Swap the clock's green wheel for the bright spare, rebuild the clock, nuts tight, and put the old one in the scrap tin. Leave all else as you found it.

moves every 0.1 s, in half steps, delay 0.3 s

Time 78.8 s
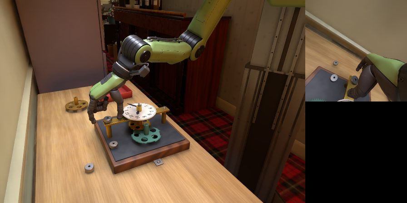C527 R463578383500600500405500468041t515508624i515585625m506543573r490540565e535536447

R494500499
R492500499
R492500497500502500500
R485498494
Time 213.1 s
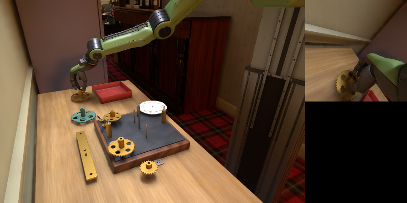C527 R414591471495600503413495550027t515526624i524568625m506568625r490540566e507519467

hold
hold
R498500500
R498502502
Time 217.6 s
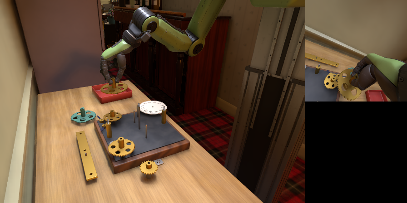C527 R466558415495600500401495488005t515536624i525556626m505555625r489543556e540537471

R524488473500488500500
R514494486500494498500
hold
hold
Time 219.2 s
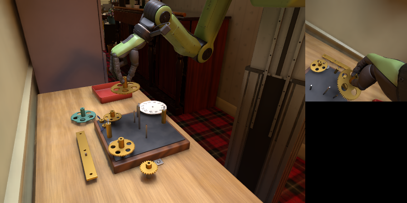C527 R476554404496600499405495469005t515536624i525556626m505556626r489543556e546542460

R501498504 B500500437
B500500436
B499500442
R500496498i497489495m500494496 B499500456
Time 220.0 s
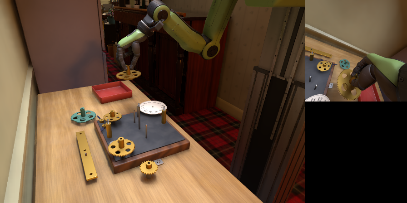C527 R476554439495600500400495495005t515535624i525556626m505555625r489543556e557542473

R508494501500500502500 B466500495
B473500492
B488500494
B498500504
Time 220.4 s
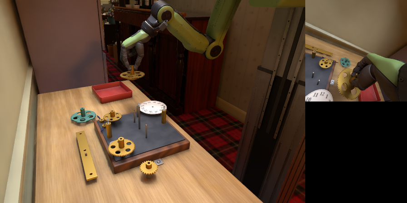C527 R481554439496600500400496494005t515536624i525556625m505556625r489543556e562542475

B502500524
R493500493 B501500545
R506494497 B501500559
B500500568
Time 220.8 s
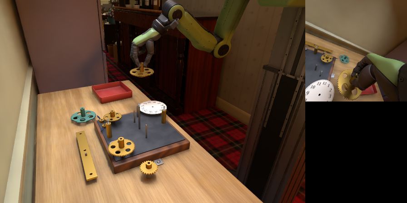C527 R487554443495600500400495494005t515536624i525556625m505556625r489543556e570542479

R502498498 B500500573
B500500575
R498498498500500500500 B500500575
R502496498 B501500571
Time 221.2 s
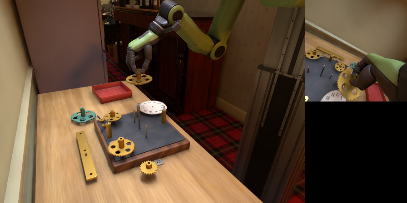C527 R487553420495600499403495478005t515536624i525556625m505556625r489543556e563542471

B501500563
B501500551
B500500538
R502498502 B500500522
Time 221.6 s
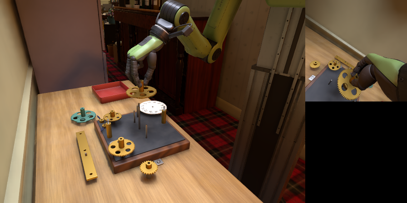C527 R491553393496600498409495458005t515536624i525556625m505556625r489543556e555542458

Ri497489496m500495498
R501496504
hold
R500498500
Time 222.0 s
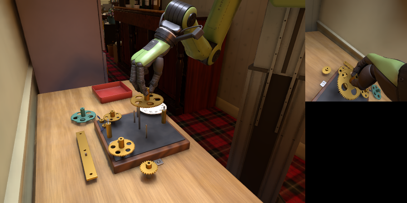C527 R495554381496600497414495449005t515536624i525556625m505556625r489543556e552542451

hold
hold
hold
R500508500
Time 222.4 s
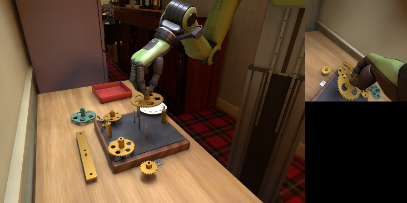C527 R495554382496600497414495449005t515536624i525556626m505556625r489543556e552542451

R500522502
R500538502500498500500
R502548502500496500500
R502554500500494500500
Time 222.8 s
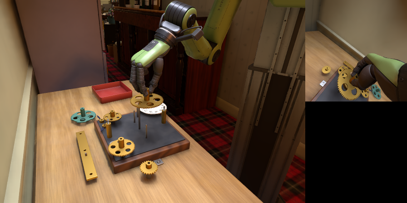C527 R495555382496600497414495449005t515536624i525556626m505556625r489543556e552542452

R502554500
R500542502500496502500
R500528502
R500512500
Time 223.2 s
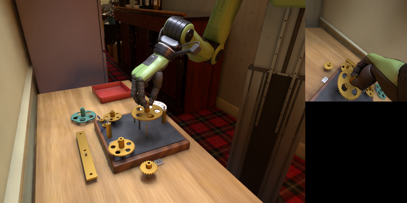C527 R495565382496600498415495447005t515536624i525556626m505556625r489543556e555542455

R502502500500500500500
Ri497488495
hold
hold
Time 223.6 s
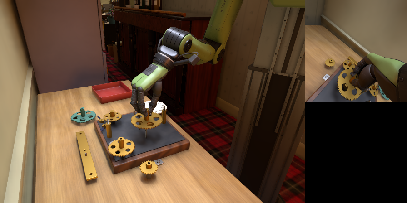C527 R494571382496600497416495446005t515536624i525556626m505556625r489543556e558542456

hold
hold
R500496498
hold
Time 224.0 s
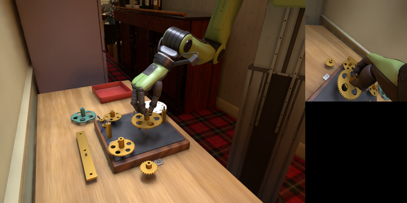C527 R495571383496600497416495446005t515536624i525556625m506556625r489543556e558542456

hold
hold
R500500500498500502500
R502502502498498504500
R502504502
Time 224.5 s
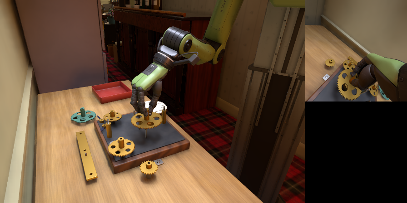C527 R494571382496600497416495446005t515536624i525556625m506556625r489543556e558542456

R502504500498498502500
R500506500498498502500
R502508500
hold
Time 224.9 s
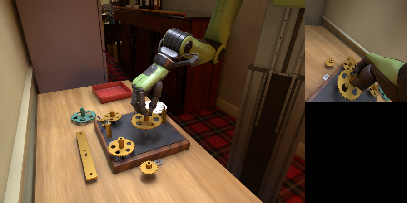C527 R494572383494600496417493445005t515536624i525556625m506556625r489543556e558542458

hold
hold
R500510500t503516495i496488495
R500526500500498500500
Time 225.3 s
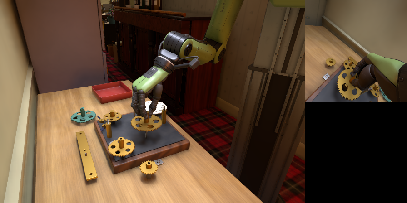C527 R494573383494600495417492444005t515536624i525556625m506556625r489543556e559542458

R502540500
R502542500500498500500
R502538500500498500500
R502528500500498500500
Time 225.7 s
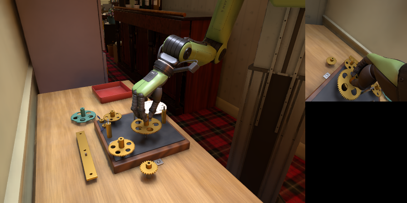C527 R494577383494600495418492444006t515535624i524556625m505556625r489543556e560542458

R502514500
hold
hold
R502500500t502512496i498490496m500496498
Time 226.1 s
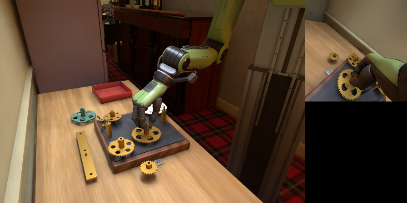C527 R494584383494600495419492442006t515535624i523556626m505556625r489543556e561543458

Rt501504499i499497499m500499500
Rt500499500i500501500m500501500
Rt500498500i500502500m500502500
Rt500496500i500503500m500503500
R500500500t500496500i500504500m500504500
Rt500492500i500510499m500511499r500498504
Rm501509499r501497506
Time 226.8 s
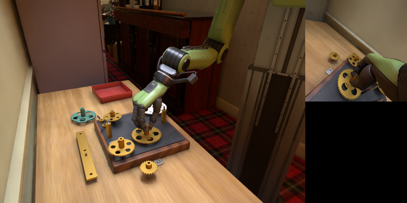C527 R495584383494600495419492442010t515534624i524559626m505558626r489543556e562543458

Ri500506500m501506500r501497507
Ri500501500r501499506
Rr500501504
Rr500501503
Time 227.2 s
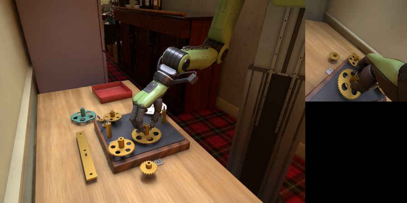C527 R495585383494600495419492442027t515526624i524568625m506568625r490540560e562543458

hold
hold
R500488500
R500474500500502500500
R496460498
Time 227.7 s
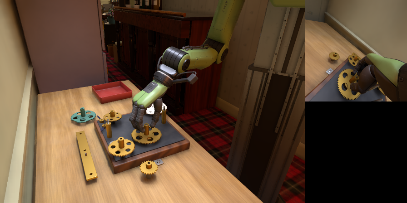C527 R494585383494600495419492442028t515525624i524568625m506568625r490540566e561543458

R493456493500504500500
R480466479
R468482466502502498500
R454496450
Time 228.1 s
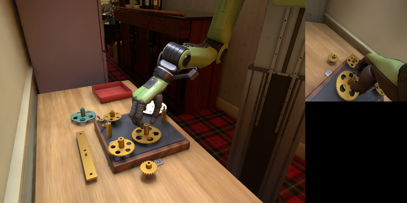C527 R494580383494600495418492443028t515525624i524568625m506568625r490540566e560543458

R447504443502500498500
R447508443
R454510452502498500500
R466508465
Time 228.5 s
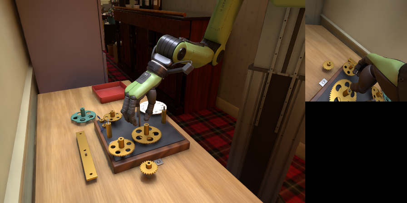C527 R488575376495600496417493445028t515525624i524568625m506568625r490540566e555543450

R477506477500500500500
R489504489
R497502496500500500500
hold
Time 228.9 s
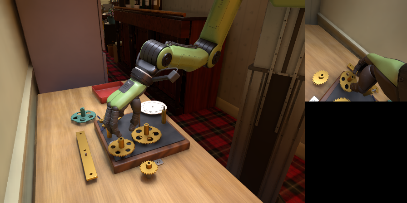C527 R479577366496600497418495444028t515525624i524568625m506568625r490540566e547541438

hold
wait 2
R500500502
hold
hold
